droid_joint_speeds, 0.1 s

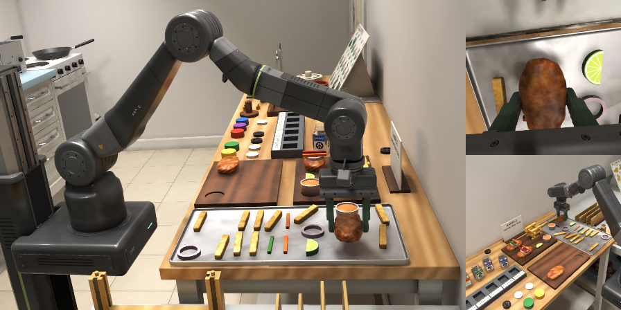R joints 7 56 55 0 70 82, 698 -144 48, 0 0 -100, -100 -2 0, 57. Torso joints 441. Base. Camera 698 -1141 580, -21 92 -34, 98 19 -9

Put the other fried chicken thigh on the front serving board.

[-0.27, -0.39, 0.46, 0.00, -0.07, 0.27, 0.49, 0.000, 0.000, 0.000, 0.00]
